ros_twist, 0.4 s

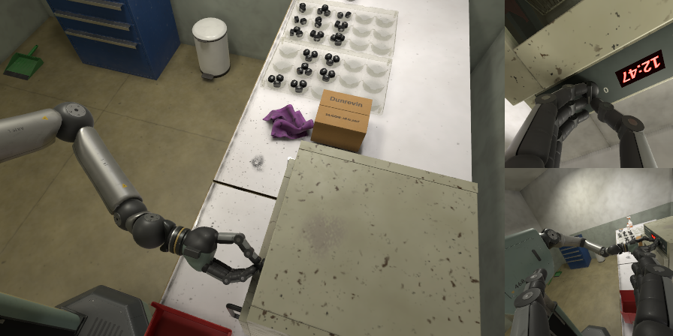R 451 -106 602, -29 95 -7, 93 26 -27, 126, tips 0 -75 145, 23 74 147, 0 74 147, -23 74 147. L 674 347 395, 100 -1 0, 1 84 54, 4, tips 0 12 145, 23 -11 147, 0 -10 146, -23 -5 146. Camera 745 178 1084, -18 49 -86, 95 31 -2

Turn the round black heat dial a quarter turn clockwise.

right_twist: {linear: {x: 0.000, y: 0.001, z: 0.000}, angular: {x: 0.00, y: 0.00, z: 0.00}}
right_gripper: {position: 0.126}
right_thumb: {thumb_x: 0.000, thumb_y: 0.000, thumb_z: 0.000}
right_index: {index_x: 0.000, index_y: 0.000, index_z: 0.000}
right_middle: {middle_x: 0.000, middle_y: 0.000, middle_z: 0.000}
right_ring: {ring_x: 0.000, ring_y: 0.000, ring_z: 0.000}
left_twist: {linear: {x: -0.002, y: 0.002, z: 0.001}, angular: {x: 0.01, y: 0.01, z: 0.00}}
left_gripper: {position: 0.010}
left_thumb: {thumb_x: 0.000, thumb_y: 0.024, thumb_z: 0.007}
left_index: {index_x: 0.000, index_y: -0.029, index_z: 0.009}
left_middle: {middle_x: 0.000, middle_y: -0.016, middle_z: 0.004}
left_ring: {ring_x: 0.000, ring_y: -0.009, ring_z: 0.000}
